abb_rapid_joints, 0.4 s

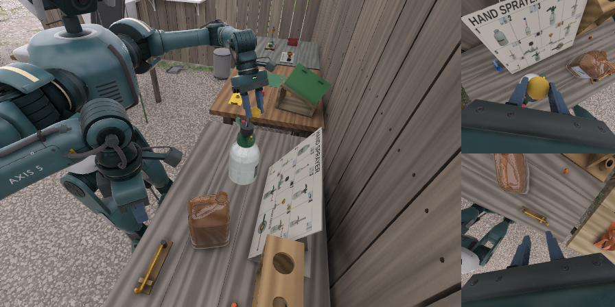R joints 105 76 -88 119 102 -103 5, 360 -333 338, -1 0 -100, 64 -77 -1, 31. L joints 93 38 -80 100 -94 79 -157, 521 97 337, 30 -27 -92, -64 -77 1, 40. Torso joints 436. Base. Camera 594 -553 746, -16 72 -68, 97 25 3
T_ROB_R: MoveAbsJ [104.9,76.0,-87.6,119.3,102.1,-103.0,4.9], vmax, fine, tool0;
T_ROB_R: g_MoveTo 30.9;
T_ROB_L: MoveAbsJ [92.8,37.9,-79.7,99.9,-94.1,79.4,-157.3], vmax, fine, tool0;
T_ROB_L: g_MoveTo 40.0;
Set_torso [435.6];
Set_base [0.0,0.0,0.0];

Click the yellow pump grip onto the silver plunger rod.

T_ROB_L: MoveAbsJ [92.7,37.9,-79.8,100.0,-94.3,79.3,-156.8], vmax, fine, tool0;
T_ROB_L: g_MoveTo 1.0;
Set_base [0.1,0.0,0.0];
